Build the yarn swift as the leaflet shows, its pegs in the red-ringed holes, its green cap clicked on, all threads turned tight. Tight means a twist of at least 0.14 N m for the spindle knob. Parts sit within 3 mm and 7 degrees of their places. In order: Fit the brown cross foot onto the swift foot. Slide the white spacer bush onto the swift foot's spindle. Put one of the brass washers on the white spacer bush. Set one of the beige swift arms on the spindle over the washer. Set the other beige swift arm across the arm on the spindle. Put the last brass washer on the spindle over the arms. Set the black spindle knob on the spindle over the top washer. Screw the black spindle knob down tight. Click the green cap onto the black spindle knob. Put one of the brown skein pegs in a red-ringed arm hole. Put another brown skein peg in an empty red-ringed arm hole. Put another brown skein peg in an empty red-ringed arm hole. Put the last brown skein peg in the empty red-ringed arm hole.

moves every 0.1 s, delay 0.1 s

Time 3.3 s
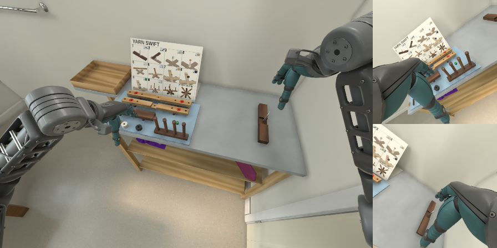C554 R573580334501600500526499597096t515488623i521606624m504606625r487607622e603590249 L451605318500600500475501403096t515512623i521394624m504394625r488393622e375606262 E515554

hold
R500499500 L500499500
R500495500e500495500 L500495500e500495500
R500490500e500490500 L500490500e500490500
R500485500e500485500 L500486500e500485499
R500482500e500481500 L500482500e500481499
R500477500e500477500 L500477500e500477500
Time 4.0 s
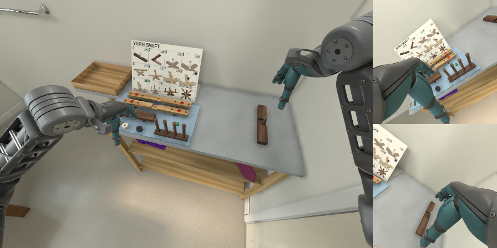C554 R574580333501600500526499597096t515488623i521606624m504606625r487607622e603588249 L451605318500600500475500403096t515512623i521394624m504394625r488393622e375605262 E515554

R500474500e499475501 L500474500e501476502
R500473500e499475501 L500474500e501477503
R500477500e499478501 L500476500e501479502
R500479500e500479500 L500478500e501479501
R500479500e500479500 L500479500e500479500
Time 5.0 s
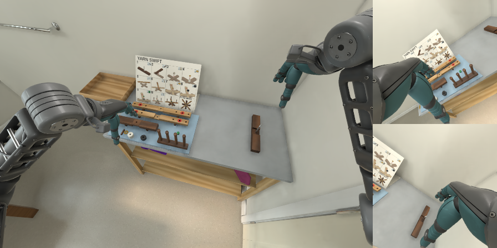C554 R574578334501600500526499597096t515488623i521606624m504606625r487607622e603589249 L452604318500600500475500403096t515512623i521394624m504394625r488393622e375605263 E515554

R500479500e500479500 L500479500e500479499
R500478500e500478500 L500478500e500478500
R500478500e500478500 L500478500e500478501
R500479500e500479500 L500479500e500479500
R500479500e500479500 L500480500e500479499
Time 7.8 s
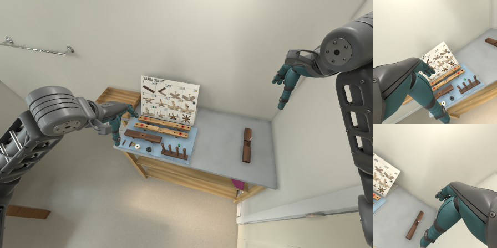C554 R574580334501600500526499597096t515488623i521606624m504606625r487607622e604590249 L451606318500600500475501403096t515512623i524395624m506394625r489459578e375606262 E515554

Lr501500495
R497505500499500501500t500510501i500490501m500489500r500489500 L500502500t500490501i500514501m500511500
R492516500498499502500t500512501i500488501m500488500r500488500 L500507500t500488501i500515501m500512500
R487527500496497503500t500513501i500487500m500488500r500489500 L500512499t500486501i500512500m500512500
R485532500495497503500t500512500i500489500m500488500r500488500 L500513499t500488500i500511500m500512500
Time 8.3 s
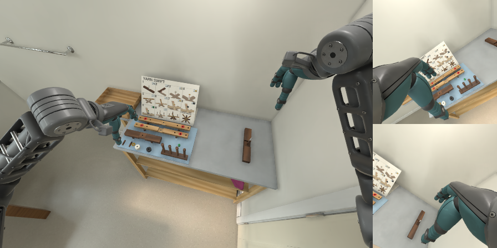C554 R571585334499600498525502597082t515498624i521594625m504596625r488596622e603593248 L452607318500600500475500403080t515502624i524409626m506404625r490460566e374606260 E515554

R484534499495497504500t500512500i500488500m500488500r500488500 L500513500t500488500i500505500m500512500
R483536498495497504500t500512500i500488500m500488500r500488500 L500513500t500495500i500505500m500505500
R482537497494497504500t500511500i500488500m500488500r500488500 L500513500t500496500i500503500m500504500
R481538495494498505500t500510500i500488500m500488500r500488500 L499513500t500494500i500504500m500503500r500500499
R480540493494498506500t500509500i500488500m500488500r500488500 L499513500t500498500i500501500m500502500r499500500
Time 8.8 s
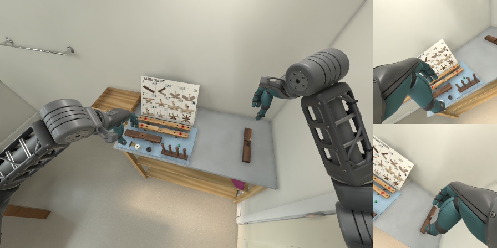C554 R562603332492599488519513597045t515516625i521575625m504577625r488577622e600603247 L452615318500600500476500403058t515490624i524418626m506417625r490460566e372608257 E515554

R478542491493497506500t500509500i500488500m500488500r500487500 L500513499t500493500i500504500m500504500r500500499
R477542490493497506500t500510500m500488500r500489500 L501513500t500502500i500499500m501500500r500500501
R476542488493497506500t500511500i500494500m500494500r500494500 L500513500t500502500i500499500
R475542485492498506500t500503499i500497499r500497500 L500513500
R474543483492498507500t501513496i500490497m500495498e494521490 L500513500
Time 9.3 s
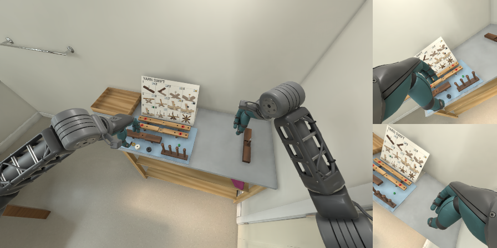C554 R550626326482595475512527596015t515531625i521561626m504561626r488561622e595616243 L451622318500600500475500403054t515487624i524419626m507418625r490460566e371609254 E515554

R474542481492498507500t500503499i500498499m500498499 L500513500
R474542479492498507500t501511497i500495499m500496499 L500513499
R472540476491498508500t502517494i499492497m500496498 L499510499
R472539475491498508500t502517493m500495498 L500506500
R472537473491498508500t499491503i500506502m500503501
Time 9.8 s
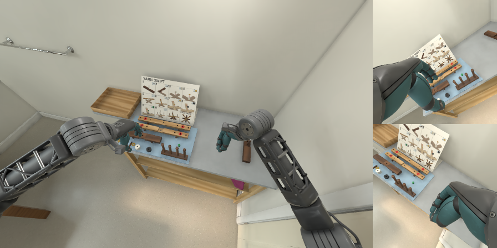C554 R535648314471587460503543590000t516545620i521554623m504555623r488560622e591628236 L451628318500600500475500403055t515488624i524418626m507418625r490460566e370610251 E515554

R472536471491499508500
R472534470491500507500
R472532469490499507500t500496502m500502501
R472530468490499508500t500499501
R473528467491500508500
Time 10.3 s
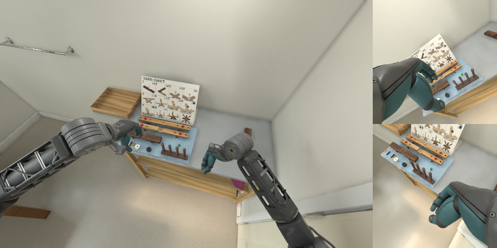C554 R521664300462575447496556583010t515534624i521559625m504559625r488560622e587637229 L452628318500600500476501403055t515488624i524418626m507418625r490460566e370610251 E515554

R474525467491500507500
R474522467490500507500
R475520468491500507500
R476518467491500507500
R477516468491500506500
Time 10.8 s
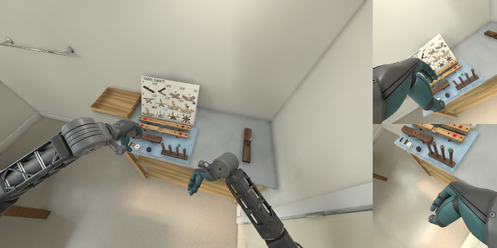C554 R505677280452558434486569571010t515534625i521559625m504559625r488560622e581647217 L452628318500600500476501403055t515488624i524418626m507418625r490460566e370610251 E515554

R478514469491501506500
R479511470492501506500
R481510471492501505500
R482509473493500505500
R483507475493500505500
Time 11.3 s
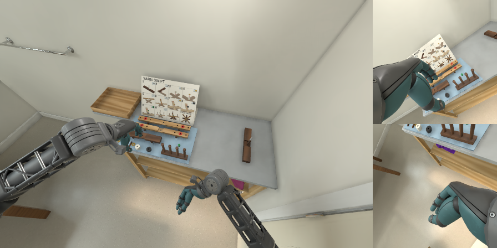C554 R493683263446541427479578559010t515534625i521559625m504559625r488560622e576652207 L452628318500600500476500403055t515488624i524418626m507418625r490460566e370610251 E515554

R487505480494501503500
R493502490
hold
hold
hold
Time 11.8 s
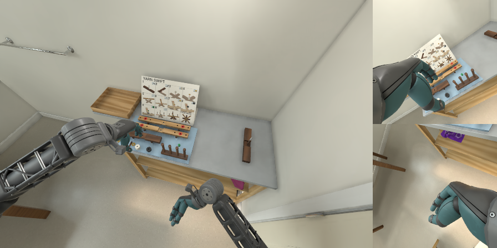C554 R489685257444535425477581554010t515534625i521559625m504559625r488560622e575653204 L452628318500600500476501403055t515488624i524418626m507418625r490460566e370610251 E515554

B501500498
R500500500500500501500 B503500492
B507500482
B511500471
B515500460
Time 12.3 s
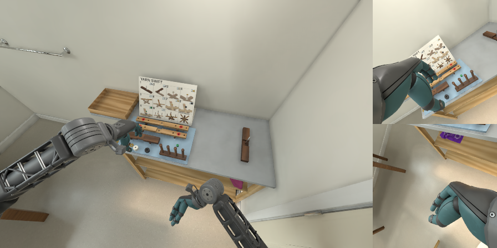C554 R489685256444534425476580554010t515534625i521559625m504559625r488560622e575653204 L452628318500600500476500403055t515488624i524418626m507418625r490460566e371610254 E515554

R501500501 B518501451
B522502443
B525503436
B527504430
B529506425
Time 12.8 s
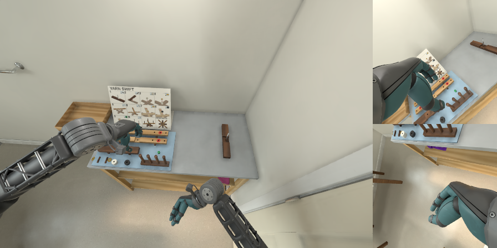C554 R489685257444534425476580554010t515534625i521559625m504559625r488560622e576653203 L452628318500600500476500403055t515488624i524418626m507418625r490460566e372610256 E515554

B530509421
B531511419
B531512418
B530514419
B527515421
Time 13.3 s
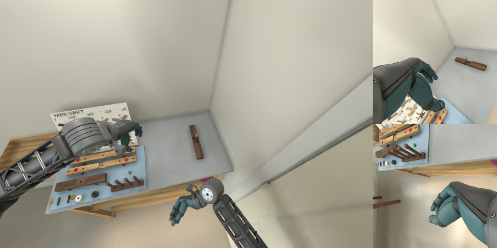C554 R489685257444534425476580555010t515534625i521559625m504559625r488560622e575653203 L452628318500600500476500403055t515488624i524418626m507418625r490460566e371610257 E515554

B525516425
B522516430
B520515436
B516514443
B513513451
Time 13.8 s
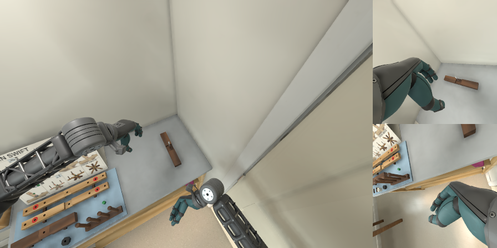C554 R489685257444534425476580554010t515534625i521559625m504559625r488560622e575653204 L451628318500600500476500403055t515488624i524418626m507418625r490460566e370610251 E515554

B508509460
B503504470
B500500480
B500499491
hold
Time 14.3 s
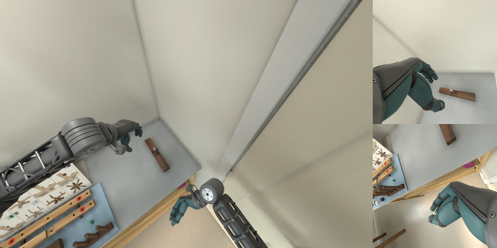C554 R489685257444534425476580554010t515534625i521559625m504559625r488560622e575653204 L452628318500600500475500403055t515488624i524418626m507418625r490460566e370610252 E515554

hold
hold
hold
hold
hold
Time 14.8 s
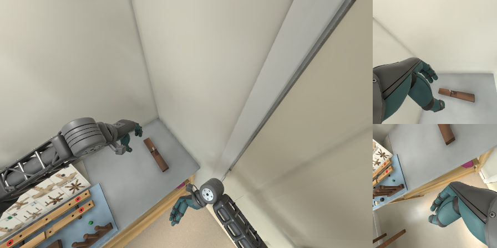C554 R489685257444534425476580554010t515534625i521559625m504559625r488560622e575653204 L452628318500600500476501403055t515488624i524418626m507418625r490460566e370610251 E515554

E505501
E525505
E557510
E591516
E616521
E626523
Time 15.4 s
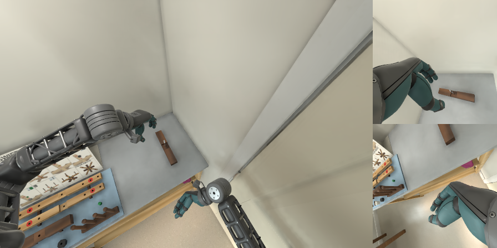C556 R496684260427534441490580559010t515534625i521559625m504559625r488560622e567652187 L475627328500600500452501412055t515488624i524418626m507418625r490460566e379609284 E529556

E620522
E597518
E562511
hold
hold
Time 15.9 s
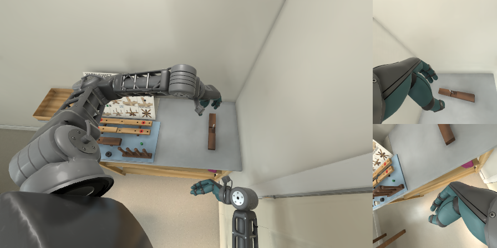C562 R512682260407534486521580556010t515534625i521559625m504559625r488560622e536650162 L529625330501600500414501448055t515488624i524418626m507418625r490460566e424607340 E559562

hold
hold
hold
hold
L489506503t500502500i500499500m500499500
L478511507e465480497
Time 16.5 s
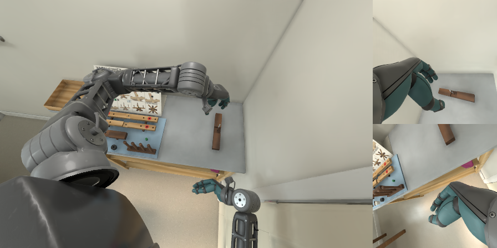C562 R513682260407534488523580555010t515534625i521559625m504559625r488560622e535650161 L531625329501600500413501450055t515488624i524418626m507418625r490460566e426607342 E561562

L473513507i500499500e463487491
L475511506e469508483
L476511506e474527474
L473514507e474535466
L465518510500500500500e467533456
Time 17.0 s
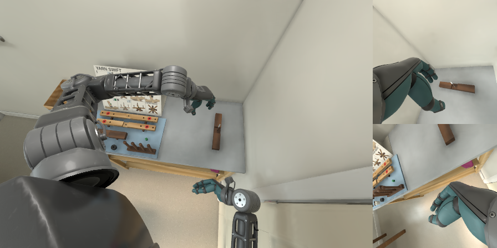C562 R513682260407534488523580555010t515534625i521559625m504559625r488560622e535650161 L517632333501600500413501450057t515490624i524417626m507417625r490460566e410607335 E561562

L458521512
L453523513
L452523513
L452523514
L452523514
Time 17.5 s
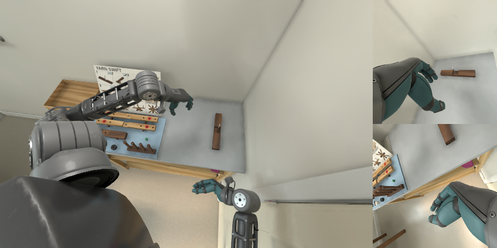C562 R513682260407534488523580555010t515534625i521559625m504559625r488560622e535650161 L494643339501600500413501451057t515490624i524417626m507417625r490460566e390620307 E561562

L452523514e479499447
L452523514e492510445
L453524514e503518446
L453524513e505514455
L452523513500499500500e507511461
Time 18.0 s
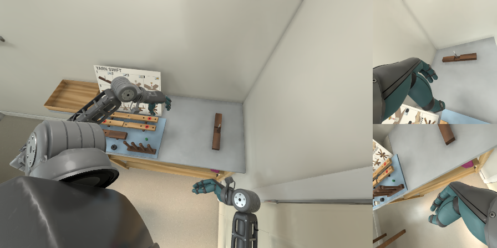C562 R513682260407534488523580555010t515534625i521559625m504559625r488560622e535650161 L466657348501600500413501450057t515490624i524417626m507417625r490460566e383625273 E561562

L451523512500497501500e504505468
L452524508500495501500e501499471
L451524505501492501500e499495471
L450524502501489500500
L451524499500488500500
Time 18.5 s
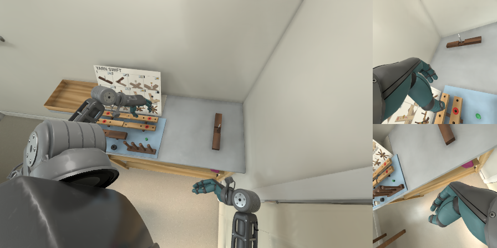C562 R513682260407534488522580555010t515534625i521559625m504559625r488560622e535650161 L439669351501600500420501441057t515490624i524417626m507417625r490460566e384625256 E561562

L451523498500486501500
L451523497500485501500
L450524496500485500500
L451524496500485500500
L451523497500485501500e503496487
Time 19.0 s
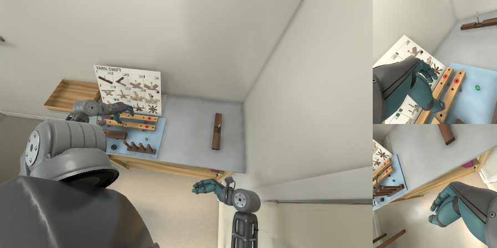C562 R513682260407534488523580555010t515534625i521559625m504559625r488560622e535650161 L413682350501600500438501422057t515490624i524417626m507417625r490460566e387623244 E561562

L451523496500485501500e497491491
L450523496500484501500e493488495
L449524496500484500500e496493497
L450523496500485500500
L451523496500485501500
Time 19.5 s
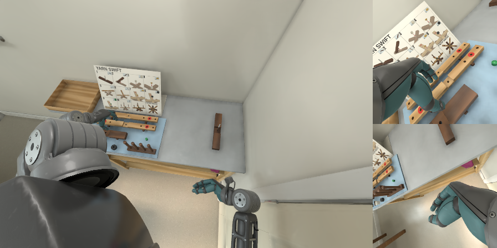C562 R513682260407534488523580555010t515534625i521559625m504559625r488560622e535650161 L389693348501600500460500408057t515490624i524417626m507417625r490460566e386620242 E561562

L452523497500485501500
L455521497500486501500e507512506
L464517498500489501500e507512506
L475512498500492501500
L487506499
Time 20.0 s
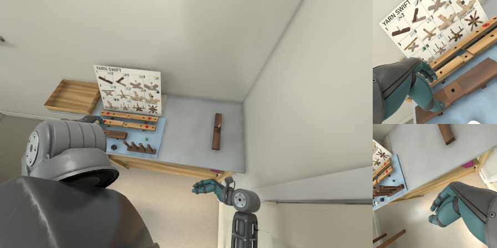C562 R513682260407534488523580555010t515534625i521559625m504559625r488560622e535650161 L365704346500600500484500401057t515490624i524417626m507417625r490460566e388625244 E561562

hold
hold
L501501499500500500500t500499500i500501500m500501500
L500509496500499500500t500496500i500502500m499502500r500500499
L501518493t500491499i499504499m499504499r500500498
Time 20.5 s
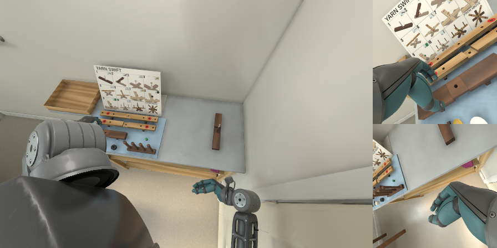C562 R513682260407534488523580555010t515534625i521559625m504559625r488560622e535650161 L364706346500600500486500401055t515488624i524418626m507418625r490460566e389625244 E561562

L501522495500499500500t500497500i500501500m500502500r500500499
L500519498t500502500i500499500m500499500r500500501
L500511500r500500501
L500504500
hold
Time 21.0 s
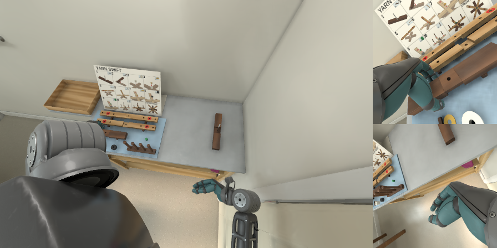C562 R513682260407534488523580555010t515534625i521559625m504559625r488560622e535650161 L365714344500600500487500401053t515487624i524419625m506419625r490460566e391628246 E561562

hold
Lt500495500i500505500m500505500
hold
Lt500495500i500505500m500505500
Lt500496500i500505500m500505500
Lt500496500i500505500m500505500
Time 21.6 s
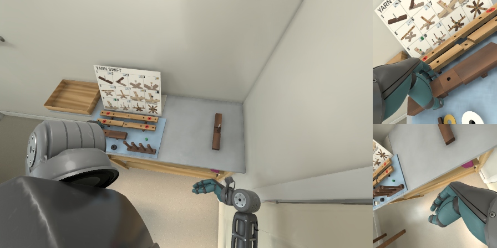C562 R513682260407534488523580555010t515534625i521559625m504559625r488560622e535650161 L365714344500600500487500401043t515482624i524425625m506424625r490460566e391628246 E561562

Lt500501500i500499500m500502500
Lt501485497i499506499m500506498r500500499
Lt503469492i498514497m500513496r500500497
Lt504458485i498521495m499519493
L500498500t504460485r500500497
L500495500t504459484i498523494m499522492r500500497
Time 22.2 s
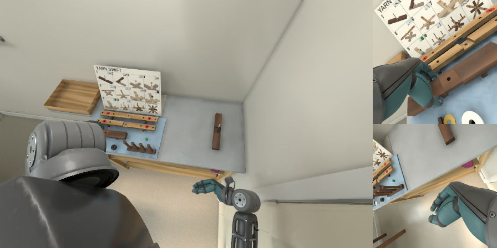C562 R513682260407534488523580555010t515534625i521559625m504559625r488560622e535650161 L365714344500600500487500401038t515479624i523426625m506426625r490460563e391628246 E561562

L500490500r500500497
L500487501r500500497
L499485500
L500487500m500521492r500499497e493490496
L500492499
